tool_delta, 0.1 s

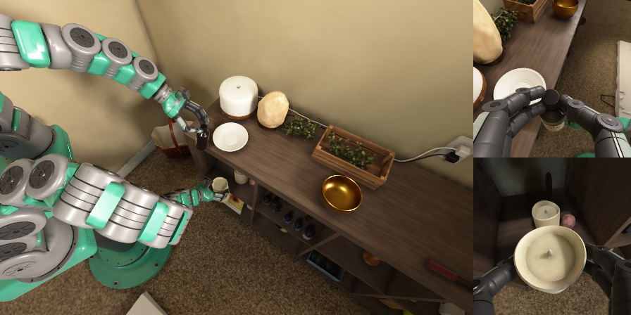R -105 962 411, 54 66 53, 70 0 -72, 70, tips 0 -46 145, 12 42 146, -12 42 146. L -137 583 476, 65 73 -22, -31 -2 -95, 15, tips 0 16 145, 12 -17 147, -12 -16 146. Camera 1127, -2 86 51, 100 2 0

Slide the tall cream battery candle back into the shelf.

R512462519494500505485t500519498i500485498m500484498 L483468483488508510486t500485494i500515495m500511496
